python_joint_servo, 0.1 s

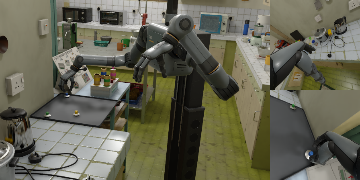R joints -1 42 13 82 58 -59 -30, 506 -552 65, 1 0 -100, 98 18 0, 32, tips 17 22 124, 26 71 125, 6 71 125, -13 40 67. L joints -13 63 55 131 81 -102 16, 381 471 457, 0 0 -100, -100 0 0, 96, tips 17 13 122, 29 -106 123, 6 -107 125, -18 -107 121. Torso joints 799. Base. Camera 879 1476 791, -38 -87 -33, -92 38 5
right.servo_j([-0.014, 0.729, 0.232, 1.439, 1.013, -1.029, -0.521])
right.gripper.move(0.032)
right.move_thumb(0.017, 0.022, 0.124)
right.move_index(0.026, 0.071, 0.125)
right.move_middle(0.006, 0.071, 0.125)
right.move_ring(-0.013, 0.040, 0.067)
left.servo_j([-0.234, 1.106, 0.965, 2.282, 1.418, -1.777, 0.277])
left.gripper.move(0.096)
left.move_thumb(0.017, 0.013, 0.122)
left.move_index(0.029, -0.106, 0.123)
left.move_middle(0.006, -0.107, 0.125)
left.move_ring(-0.018, -0.107, 0.121)
torso.move(0.799)
base.move(0.000, 0.000, 0.000)

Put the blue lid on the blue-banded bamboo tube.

right.servo_j([-0.013, 0.726, 0.230, 1.436, 1.011, -1.024, -0.522])
